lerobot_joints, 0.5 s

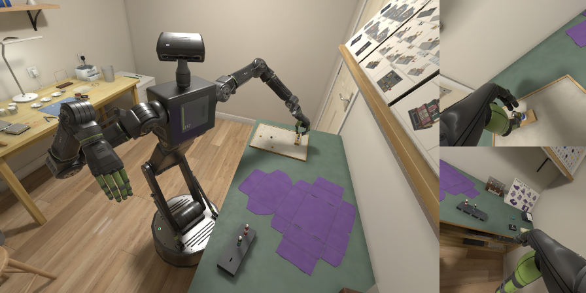R joints -26 68 82 129 93 -110 18, 255 -439 343, 0 0 -100, 100 0 0, 96, tips 15 -12 123, 21 106 124, 4 106 125, -13 107 122, -28 104 102. L joints 7 105 -46 85 90 -20 30, 363 672 98, -1 1 -100, -85 -52 0, 18, tips 15 -30 125, 24 -63 125, 6 -64 125, -10 -40 63, -21 -39 58. Torso joints 451. Base. Camera 766 -572 835, -53 60 -60, 72 69 6
{"right_j1.pos": -25.8, "right_j2.pos": 67.6, "right_j3.pos": 82.2, "right_j4.pos": 128.9, "right_j5.pos": 93.2, "right_j6.pos": -110.0, "right_j7.pos": 17.8, "right_grip.pos": 100, "right_thumb_x.pos": 15.0, "right_thumb_y.pos": -12.1, "right_thumb_z.pos": 123.1, "right_index_x.pos": 21.1, "right_index_y.pos": 105.7, "right_index_z.pos": 124.2, "right_middle_x.pos": 4.0, "right_middle_y.pos": 106.3, "right_middle_z.pos": 125.3, "right_ring_x.pos": -12.5, "right_ring_y.pos": 106.7, "right_ring_z.pos": 121.6, "right_little_x.pos": -28.1, "right_little_y.pos": 104.4, "right_little_z.pos": 102.2, "left_j1.pos": 7.4, "left_j2.pos": 104.9, "left_j3.pos": -46.5, "left_j4.pos": 84.8, "left_j5.pos": 89.6, "left_j6.pos": -19.6, "left_j7.pos": 30.5, "left_grip.pos": 19, "left_thumb_x.pos": 15.1, "left_thumb_y.pos": -30.0, "left_thumb_z.pos": 124.6, "left_index_x.pos": 23.6, "left_index_y.pos": -63.3, "left_index_z.pos": 125.5, "left_middle_x.pos": 6.2, "left_middle_y.pos": -63.7, "left_middle_z.pos": 125.1, "left_ring_x.pos": -10.0, "left_ring_y.pos": -40.0, "left_ring_z.pos": 62.9, "left_little_x.pos": -21.5, "left_little_y.pos": -39.4, "left_little_z.pos": 58.5, "t1.pos": 451.1, "forward.pos": 0.0, "left.pos": 0.0, "turn_left.pos": 0.0}

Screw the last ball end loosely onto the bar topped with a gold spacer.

{"right_j1.pos": -25.8, "right_j2.pos": 67.7, "right_j3.pos": 82.2, "right_j4.pos": 128.8, "right_j5.pos": 93.2, "right_j6.pos": -110.0, "right_j7.pos": 17.9, "right_grip.pos": 100, "right_thumb_x.pos": 14.9, "right_thumb_y.pos": -12.0, "right_thumb_z.pos": 123.1, "right_index_x.pos": 21.1, "right_index_y.pos": 105.6, "right_index_z.pos": 124.3, "right_middle_x.pos": 3.9, "right_middle_y.pos": 106.3, "right_middle_z.pos": 125.3, "right_ring_x.pos": -12.6, "right_ring_y.pos": 106.7, "right_ring_z.pos": 121.6, "right_little_x.pos": -28.2, "right_little_y.pos": 104.3, "right_little_z.pos": 102.2, "left_j1.pos": 15.1, "left_j2.pos": 96.6, "left_j3.pos": -40.6, "left_j4.pos": 89.5, "left_j5.pos": 55.3, "left_j6.pos": -54.2, "left_j7.pos": 85.2, "left_grip.pos": 19, "left_thumb_x.pos": 14.9, "left_thumb_y.pos": -29.4, "left_thumb_z.pos": 124.1, "left_index_x.pos": 24.2, "left_index_y.pos": -63.6, "left_index_z.pos": 125.1, "left_middle_x.pos": 6.3, "left_middle_y.pos": -63.5, "left_middle_z.pos": 125.0, "left_ring_x.pos": -10.0, "left_ring_y.pos": -39.9, "left_ring_z.pos": 65.6, "left_little_x.pos": -20.9, "left_little_y.pos": -39.3, "left_little_z.pos": 59.3, "t1.pos": 450.5, "forward.pos": 0.1, "left.pos": -0.1, "turn_left.pos": 0.0}
